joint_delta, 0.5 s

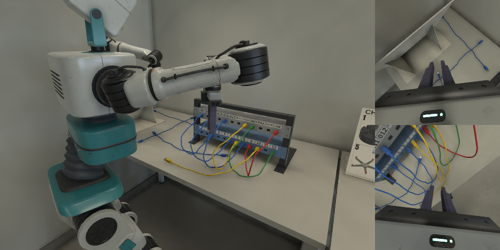R joints 108 45 -104 111 -79 84 -80, 424 -187 198, 1 0 -100, -58 -82 0, 23. L joints 120 49 -117 115 -97 99 -49, 452 340 239, 17 47 -87, 94 -34 0, 23. Torso joints 341. Base. Camera -152 -754 530, 58 73 -36, 78 -62 0

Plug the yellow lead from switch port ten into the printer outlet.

R405522500600533306887500 L501500501500501501499500 T499 B500500500
